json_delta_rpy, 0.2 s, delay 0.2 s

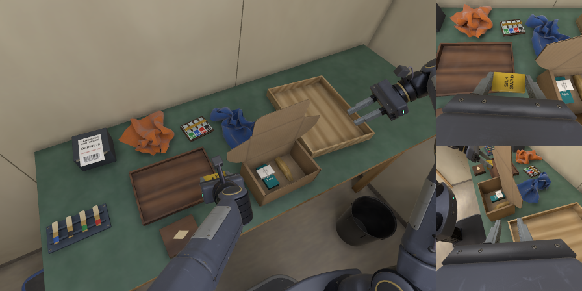R 480 -410 212, 23 73 -64, 95 -30 0, 34. L 519 50 109, 70 -12 -71, -17 -99 0, 69. Base. Camera 205 203 778, 51 -26 -82, -43 -90 1

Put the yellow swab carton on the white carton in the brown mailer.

{"right": {"position": {"x": 0.4, "y": -0.3, "z": -0.3}}, "left": {"position": {"x": -0.5, "y": -55.8, "z": 3.5}, "rotation": {"roll": 0.2, "pitch": 2.2, "yaw": 2.9}, "grip": 0.60}}
